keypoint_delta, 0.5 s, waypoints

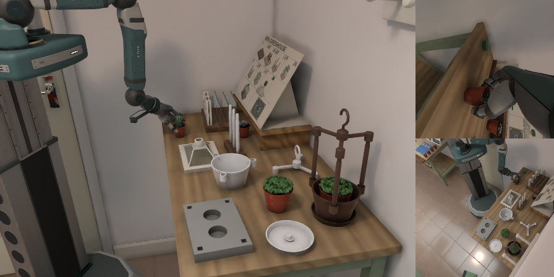R -151 611 1383, 61 77 -16, 25 0 97, 46, tips 15 15 125, 21 76 125, 4 76 125. Base. Camera 652, -2 43 90, 100 5 0

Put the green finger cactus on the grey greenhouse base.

R501477494505501513497501485t501511498i500493499m500496499 B500500500
